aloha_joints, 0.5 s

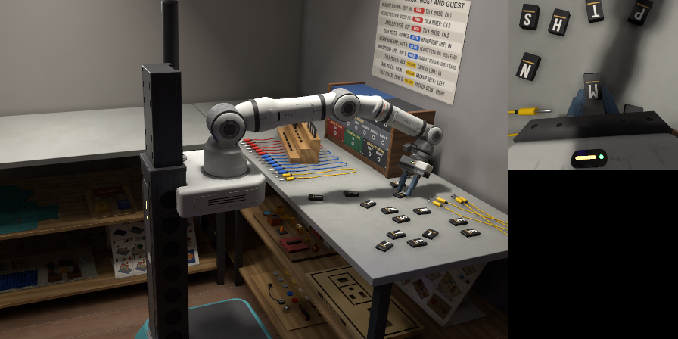R joints 8 78 37 -11 91 -22, 703 -129 16, -45 -12 -89, -28 96 1, 31. Torso joints 519. Base. Camera -491 -1542 796, 36 85 -38, 92 -38 3
[0.137, 1.357, 0.653, -0.183, 1.581, -0.377, 0.28, 0.519, 0.000, 0.000, 0.000]

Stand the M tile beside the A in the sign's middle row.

[0.104, 1.021, 1.115, -0.115, 1.316, -0.179, 0.20, 0.519, 0.000, 0.000, 0.000]
